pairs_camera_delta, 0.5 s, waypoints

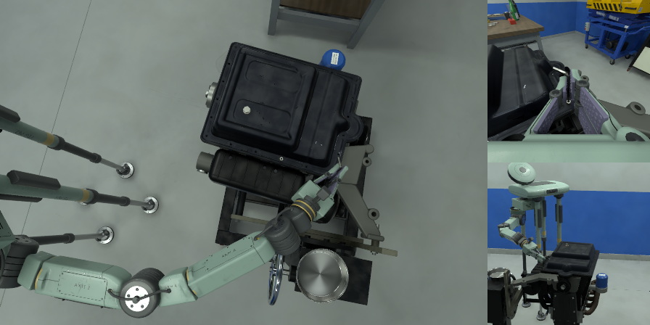R 253 24 878, 66 -61 44, 71 69 -11, 4. Camera 1885, 0 -17 -99

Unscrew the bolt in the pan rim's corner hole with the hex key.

position x=+0 y=-3 z=-7 rotation rx=+0.0 ry=+1.4 rz=+5.2 grip=-4
